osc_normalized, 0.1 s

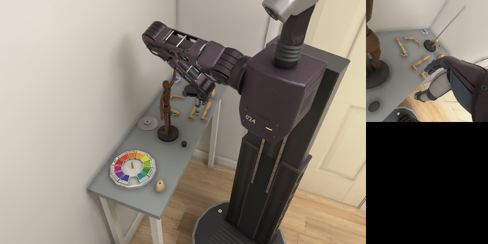R -53 -372 155, 12 1 -99, -78 -62 -10, 54, tips 13 6 105, 20 72 105, 6 73 106, -8 34 55, -18 33 50. Base. Camera 754 252 1042, -54 -48 -69, -66 75 0

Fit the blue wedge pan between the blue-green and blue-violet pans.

[-0.011, -0.004, -0.002, 0.000, 0.000, 0.000, -0.35, 0.000, 0.000, 0.000, 0.000, 0.000, 0.000, 0.000, 0.000, 0.000, 0.000, 0.000, 0.000, 0.000, 0.000, 0.000, -0.133, -0.063, 0.019]
